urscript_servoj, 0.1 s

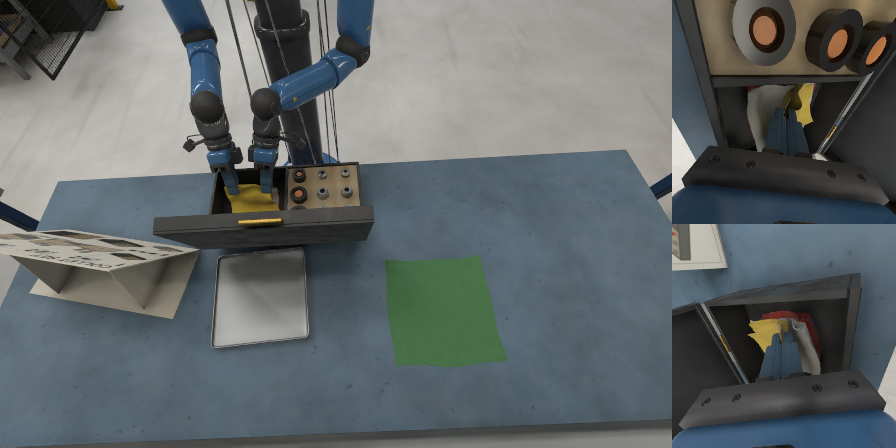R joints -12 -21 120 -4 -70 -76, 409 -162 81, 49 3 -87, -87 3 -49, 4. L joints -47 -4 105 -13 -73 -48, 414 -68 83, 47 -19 -86, 87 -3 49, 4. Torso joints 802. Base. Camera 912 114 788, -46 0 -89, 8 100 -4
servoj([-0.2080, -0.3629, 2.0897, -0.0719, -1.2220, -1.3308]) # right
rq_move(245) # right
servoj([-0.8127, -0.0628, 1.8244, -0.2252, -1.2754, -0.8295]) # left
rq_move(243) # left
set_torso([0.802])
set_base([0.000, 0.000, 0.0000])

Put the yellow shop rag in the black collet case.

servoj([-0.2116, -0.3768, 2.0763, -0.0705, -1.2109, -1.3245]) # right
rq_move(255) # right
servoj([-0.8252, -0.0741, 1.8133, -0.2202, -1.2685, -0.8122]) # left
rq_move(251) # left
set_base([0.000, 0.000, -0.0001])
